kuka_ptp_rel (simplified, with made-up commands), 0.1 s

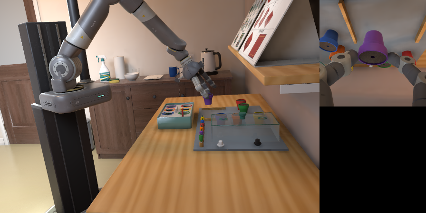R joints -42 33 18 106 -71 34 -16, 482 498 131, 47 19 -86, -42 91 -2, 46, tips 0 -36 176, 30 110 168, 0 34 178, -30 110 169. Torso joints 703. Base. Camera 1184 -564 422, -67 69 -26, 73 68 -9

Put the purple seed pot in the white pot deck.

PTP_REL {A1 -2.93, A2 -1.00, A3 -0.63, A4 1.53, A5 -0.39, A6 3.05, A7 5.11}
GRIP(31.8)
